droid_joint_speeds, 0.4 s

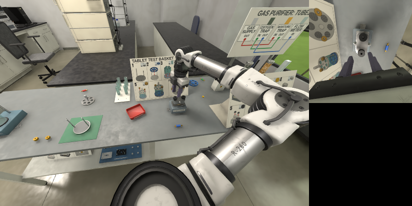R joints 64 110 -88 98 -70 89 97, 737 -115 152, 0 1 -100, -89 -46 0, 44. Torso joints 601. Base. Camera 251 3 558, 70 2 -72, 3 -100 0

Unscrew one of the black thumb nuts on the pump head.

[0.00, -0.01, -0.01, 0.00, -0.01, -0.01, 0.01, 0.63, 0.000, 0.000, 0.000, 0.000]
